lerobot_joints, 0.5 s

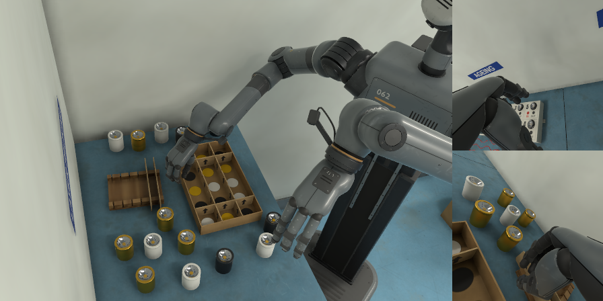R joints -29 51 7 111 44 -41 10, 425 -496 112, 5 0 -100, 100 -5 5, 11, tips 17 33 124, 25 61 125, 6 60 124, -13 40 67. L joints 101 42 -64 74 -107 87 -127, 619 -20 535, 0 0 -100, -100 0 0, 96, tips 17 13 122, 29 -106 123, 6 -107 125, -18 -107 121. Torso joints 786. Base. Camera 1102 118 1186, -58 -39 -71, -63 77 9
{"right_j1.pos": -29.1, "right_j2.pos": 51.0, "right_j3.pos": 6.6, "right_j4.pos": 111.1, "right_j5.pos": 43.6, "right_j6.pos": -40.9, "right_j7.pos": 10.2, "right_grip.pos": 12, "right_thumb_x.pos": 17.1, "right_thumb_y.pos": 32.8, "right_thumb_z.pos": 123.6, "right_index_x.pos": 24.7, "right_index_y.pos": 60.8, "right_index_z.pos": 124.8, "right_middle_x.pos": 5.6, "right_middle_y.pos": 60.4, "right_middle_z.pos": 124.1, "right_ring_x.pos": -13.1, "right_ring_y.pos": 39.9, "right_ring_z.pos": 66.8, "left_j1.pos": 101.2, "left_j2.pos": 42.0, "left_j3.pos": -63.6, "left_j4.pos": 74.4, "left_j5.pos": -107.4, "left_j6.pos": 86.8, "left_j7.pos": -126.8, "left_grip.pos": 100, "left_thumb_x.pos": 16.9, "left_thumb_y.pos": 12.6, "left_thumb_z.pos": 122.0, "left_index_x.pos": 29.1, "left_index_y.pos": -106.0, "left_index_z.pos": 123.5, "left_middle_x.pos": 5.6, "left_middle_y.pos": -106.9, "left_middle_z.pos": 124.6, "left_ring_x.pos": -18.0, "left_ring_y.pos": -107.0, "left_ring_z.pos": 121.0, "t1.pos": 786.3, "forward.pos": 0.0, "left.pos": 0.0, "turn_left.pos": 0.0}

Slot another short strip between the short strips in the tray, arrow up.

{"right_j1.pos": -19.3, "right_j2.pos": 42.2, "right_j3.pos": 7.9, "right_j4.pos": 102.0, "right_j5.pos": 25.5, "right_j6.pos": -49.8, "right_j7.pos": 28.6, "right_grip.pos": 12, "right_thumb_x.pos": 17.2, "right_thumb_y.pos": 33.1, "right_thumb_z.pos": 123.6, "right_index_x.pos": 24.4, "right_index_y.pos": 60.9, "right_index_z.pos": 124.8, "right_middle_x.pos": 5.6, "right_middle_y.pos": 60.5, "right_middle_z.pos": 124.1, "right_ring_x.pos": -13.1, "right_ring_y.pos": 39.9, "right_ring_z.pos": 67.0, "left_j1.pos": 101.2, "left_j2.pos": 41.9, "left_j3.pos": -63.6, "left_j4.pos": 74.3, "left_j5.pos": -107.4, "left_j6.pos": 86.8, "left_j7.pos": -126.9, "left_grip.pos": 100, "left_thumb_x.pos": 16.8, "left_thumb_y.pos": 12.6, "left_thumb_z.pos": 122.0, "left_index_x.pos": 29.1, "left_index_y.pos": -106.0, "left_index_z.pos": 123.5, "left_middle_x.pos": 5.6, "left_middle_y.pos": -106.9, "left_middle_z.pos": 124.6, "left_ring_x.pos": -18.0, "left_ring_y.pos": -107.0, "left_ring_z.pos": 121.0, "t1.pos": 786.3, "forward.pos": 0.0, "left.pos": 0.0, "turn_left.pos": 0.0}
